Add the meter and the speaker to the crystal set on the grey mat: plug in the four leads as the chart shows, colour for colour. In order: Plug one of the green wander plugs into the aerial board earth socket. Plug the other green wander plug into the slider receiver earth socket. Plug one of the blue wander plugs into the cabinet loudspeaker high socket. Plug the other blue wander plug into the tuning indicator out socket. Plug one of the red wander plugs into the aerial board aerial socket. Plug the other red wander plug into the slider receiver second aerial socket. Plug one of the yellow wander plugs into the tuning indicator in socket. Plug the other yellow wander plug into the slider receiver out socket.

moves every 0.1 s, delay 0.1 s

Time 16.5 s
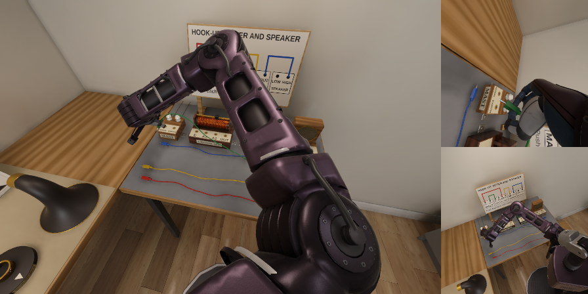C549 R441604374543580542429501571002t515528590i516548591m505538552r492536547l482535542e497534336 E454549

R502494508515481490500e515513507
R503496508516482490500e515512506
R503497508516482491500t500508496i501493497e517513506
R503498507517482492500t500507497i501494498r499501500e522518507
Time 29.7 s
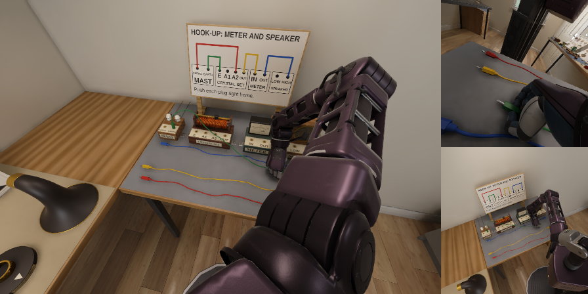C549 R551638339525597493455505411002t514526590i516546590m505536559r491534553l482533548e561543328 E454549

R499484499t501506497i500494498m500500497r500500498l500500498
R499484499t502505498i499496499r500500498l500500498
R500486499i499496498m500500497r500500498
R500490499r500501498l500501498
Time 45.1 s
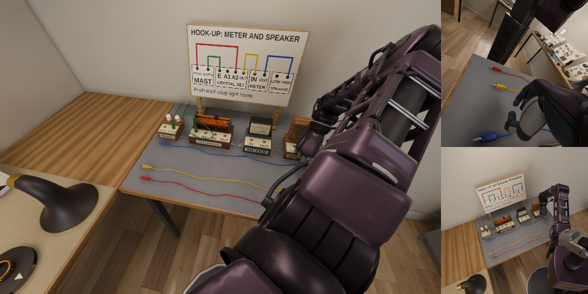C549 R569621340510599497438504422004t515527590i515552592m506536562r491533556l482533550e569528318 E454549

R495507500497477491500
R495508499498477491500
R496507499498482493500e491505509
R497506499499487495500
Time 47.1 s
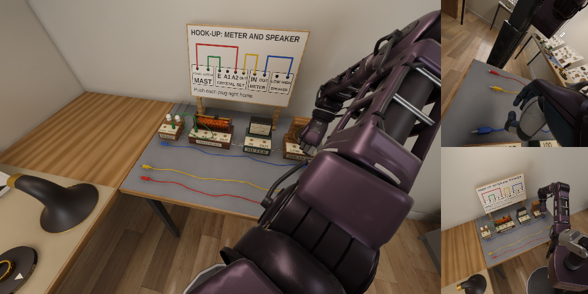C549 R570611344507600498433503426004t515527590i515552592m506536562r491533556l482533550e568524317 E454549

R506497507506523506500
R506500507506524506500
R505503506507524505500
R504507506507523504500
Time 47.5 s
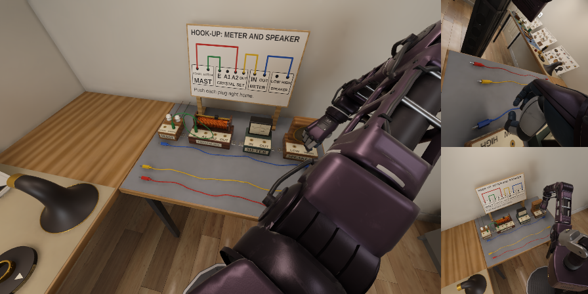C549 R573610348499600505412501452004t515527590i515552592m506536562r491533556l482533550e571524313 E454549

R504510505508524503500
R504515505508524503500
R503518505508524502500
R502522504507522501500
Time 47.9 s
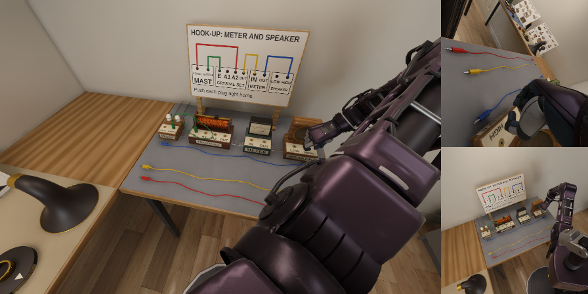C549 R575615350497599516401500483004t515527590i515552592m506536562r491533556l482533550e575524310 E454549

R501524503507520500500
R500521501505515500500
R500514500503510500500
R500507500502505499500
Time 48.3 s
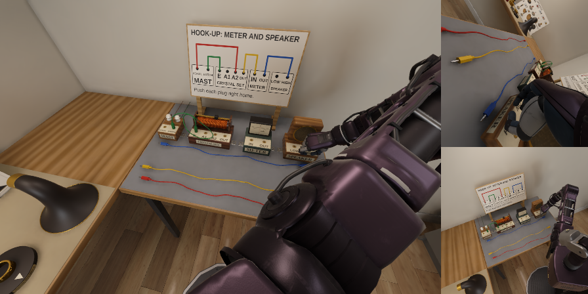C549 R576625352502597524400500509004t515527590i515552592m506536562r491533556l482533550e579529307 E454549

hold
hold
R498499500500500500500
hold
R498504501
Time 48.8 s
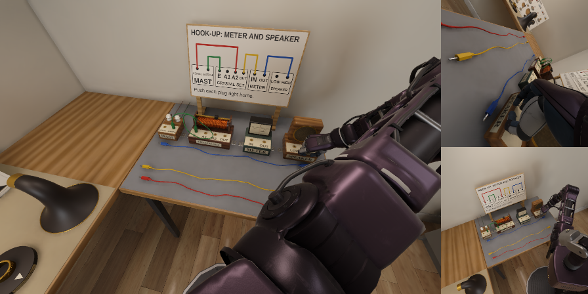C549 R576625352503597525401500511004t515527590i515552592m506536562r491533556l482533550e579529307 E454549

R498513503
R499520504501500501500
R499523504
R499521504
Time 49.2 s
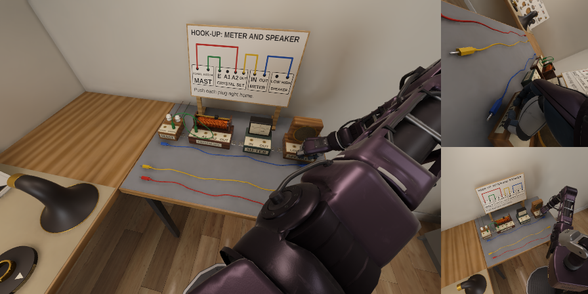C549 R576630353502597526401499511004t516527590i515552592m506536562r491533556l482533550e579533309 E454549

R498519503
R499521502t497500500
R499522499t497500500
R499521496
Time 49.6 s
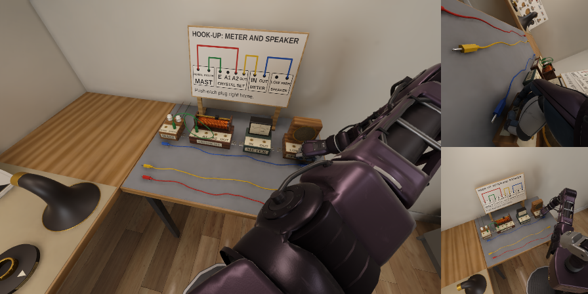C549 R576634354500596528401497511004t515527590i515552592m506536562r491533556l482533550e580537312 E454549

R501503503499500500500m499500501
hold
Rm499501501r501501500
R500502503
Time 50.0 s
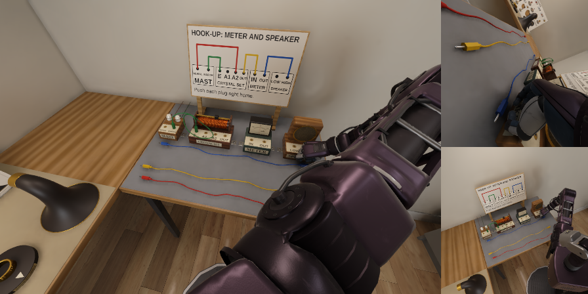C549 R575634353499596529401495511004t514527590i515552592m505536562r491533556l482533550e580537310 E454549

hold
Rt499492500i499507499
R499499501t499488501i499510500
R499497499501501499500t498486501i499509500m500500502
R499496498505501498500t498489500
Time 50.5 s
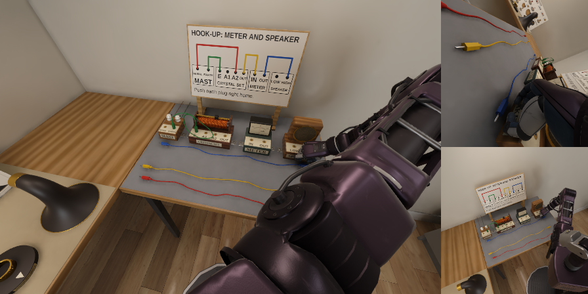C549 R575634353500596528401496511013t515522590i514558592m505537562r492534556l482533550e580537310 E454549

R499496498510500498500t498493499
R499497498515500498500m501500500r499500500
R500499499517501498500m501500499
R501500499518501498500t499501500
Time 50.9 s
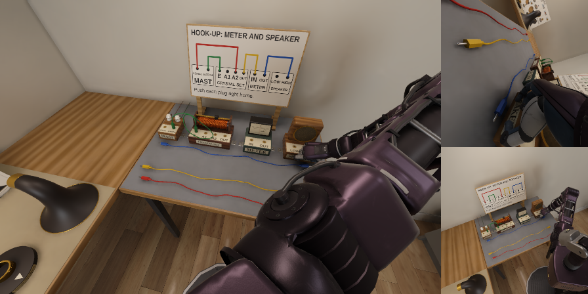C549 R575633352502592540401497511026t513511590i514562592m505537564r492534556l482533550e582535305 E454549

R501500499518501498500t500503500
R499501499517501497500t501505500
R499501499516501497500
R499501500513500498500
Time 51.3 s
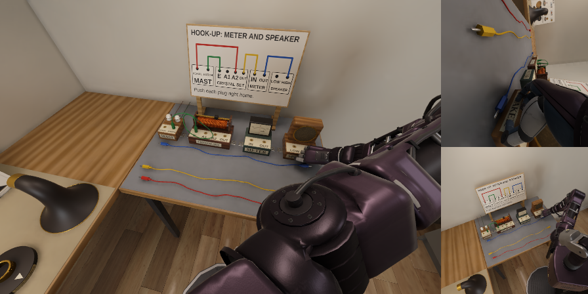C549 R576632352505579561401497512023t513514590i514562592m506537563r491534556l482533550e587538297 E454549

R499500500510500499500
hold
hold
hold
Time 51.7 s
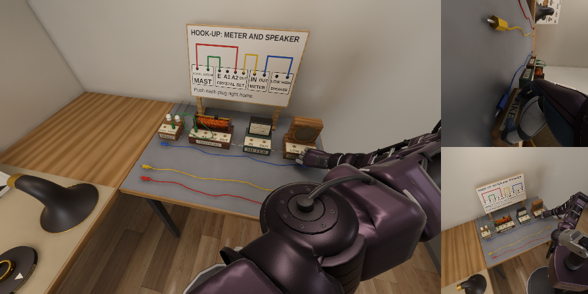C549 R576632353507569572401497513021t514516590i514562592m506537563r491534556l482533550e590541292 E454549

R497503499500499499500
R497507499501498499500
R497508499501498499500
R497508499
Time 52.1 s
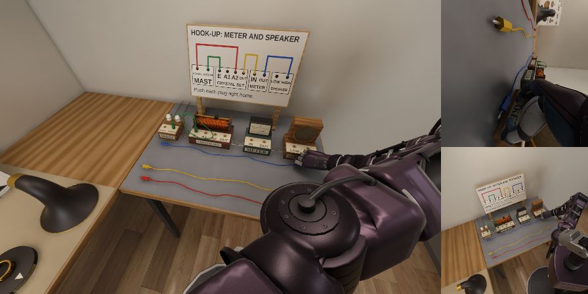C549 R576634353506568573401498511021t514516590i514562592m506537563r491534556l482533550e590542292 E454549

R497507498500499499500
R498506497
R498503495
R498501492
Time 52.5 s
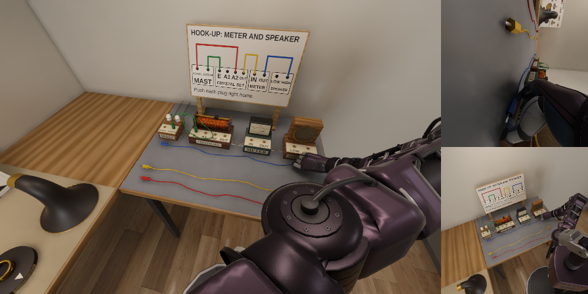C549 R575637351506568573400499510021t514516590i514562592m506537563r491534556l482533550e590545293 E454549

R497500488
R497500486
R497500485
R497499484
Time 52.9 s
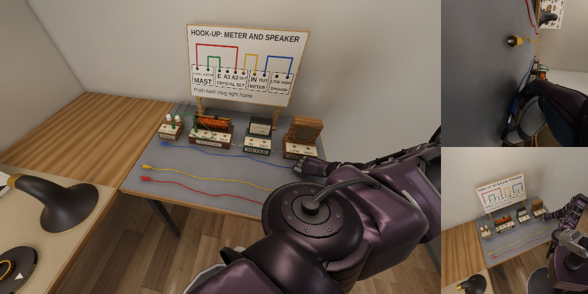C549 R575637346506568573400499510021t514516590i514563592m506537563r491534556l482533550e591544290 E454549

R497499485
R498498487
R498495492
R499489496
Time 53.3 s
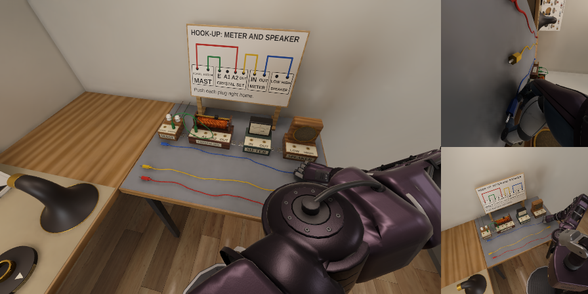C549 R574637341506568573400499510021t514516590i514563592m506537563r491534556l482533550e592543287 E454549

R499482500498498500500
R499477501497495500500
R499478501493489500500
R498482501490484500500
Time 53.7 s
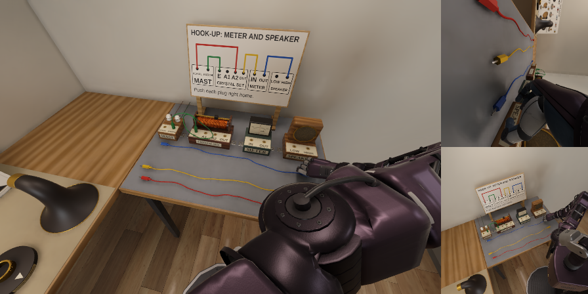C549 R574629341503570571400499505021t514516590i514563592m506537563r491534556l482533550e591537287 E454549

R498486502487480499500
R497488502487479498500
R497490501486479496500
R497492500486479495500
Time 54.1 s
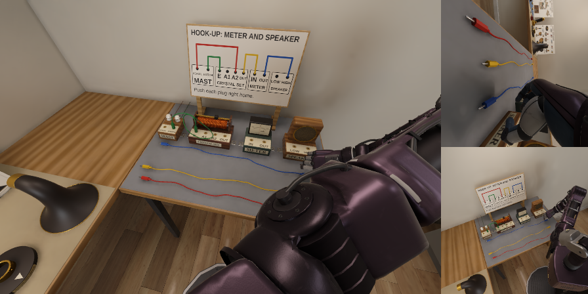C549 R573624341487582556402500478021t514516590i514563592m506537563r491534556l482533550e585529297 E454549

R497493501487479494500
R496494501488480494500
R495495501488480493500
R495496501488479492500
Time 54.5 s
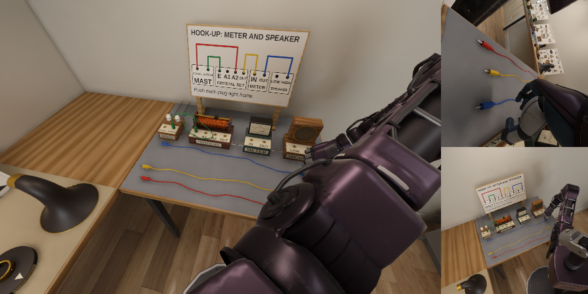C549 R572622340481592535413501451021t514516590i514563592m506537563r491534556l482533550e578527306 E454549

R495496501489479490500
R495497501490480489500
R495498501491480489500
R494500501491480488500
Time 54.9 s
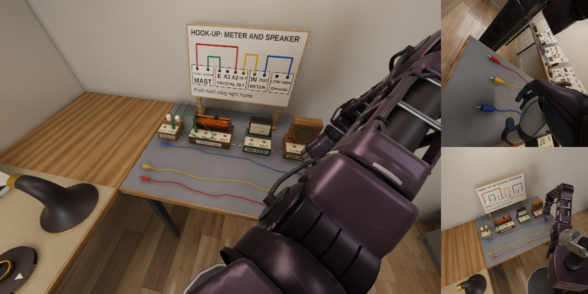C549 R571621340487598516431502428021t514516590i514563592m506537563r491534556l482533550e573526313 E454549

R494501500492480487500
R494502500493480487500
R494503500494480486500
R494505499495480486500
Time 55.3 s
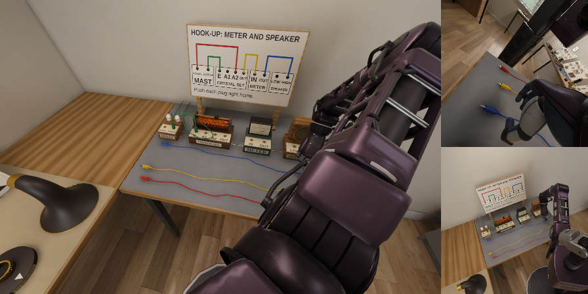C549 R569622340502600503454504411021t514516590i514563592m506537563r491534556l482533550e568527318 E454549

R495506499496480485500
R495507499497481486500
R496507499498484488500
R497506499499489491500
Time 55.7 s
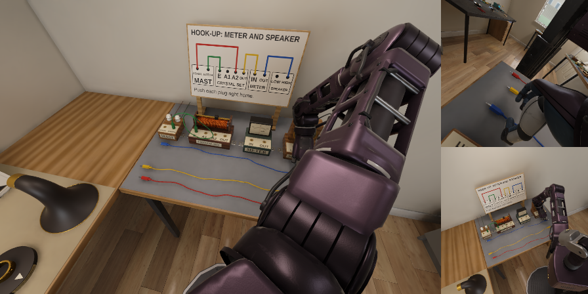C549 R568624340521598501481505402021t514516590i514563592m506537563r491534556l482533550e564529322 E454549

R499503499499494495500
hold
R499499499500500500500
hold
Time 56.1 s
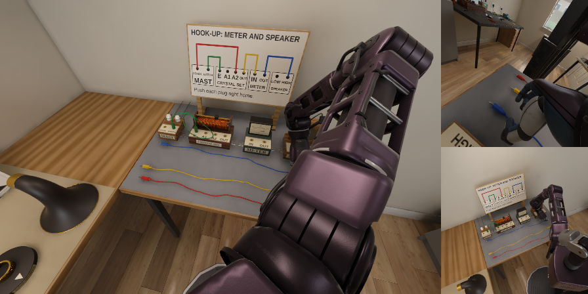C549 R568626340527596502489505401021t514516590i514563592m506537563r491534556l482533550e562530324 E454549

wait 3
R500500499
hold
hold
R499499499
hold
hold
R505506497500503500500t500503500i500495500
R510513494500507500500
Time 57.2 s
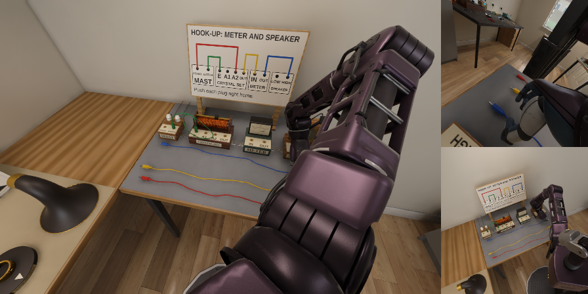C549 R568626340527596502489505401021t514516590i514562592m506537563r491534556l482533550e562530324 E454549

R512519493500508500500
R509520495501507500500t500502500
R505519496t500502499i501496498m500500499r500500499l500500499
R502516498t500502500i500500499r501500500l500499500
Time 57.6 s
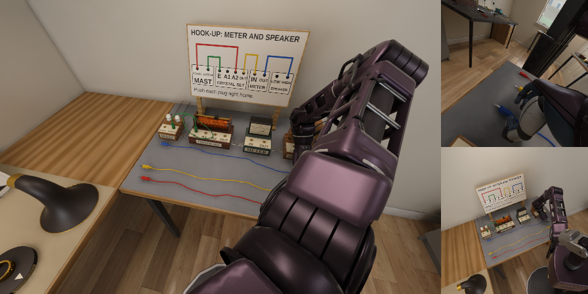C549 R572632338526596499479505402015t514519590i514558592m506537563r491534556l482533550e564535324 E454549

R500513499t500502499i500497499r500500499l500500499
R499509500t501500501i500502501r500500501l501500500
R499506500m500500501
Rl500500501
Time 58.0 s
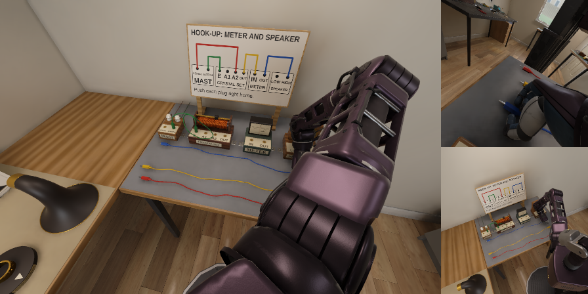C549 R573638337527596499478505403012t514521590i514556591m506537562r492534555l482533550e566541324 E454549

R499501499500500500500
hold
Ri499502501
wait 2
Rt500505500i500496501
hold
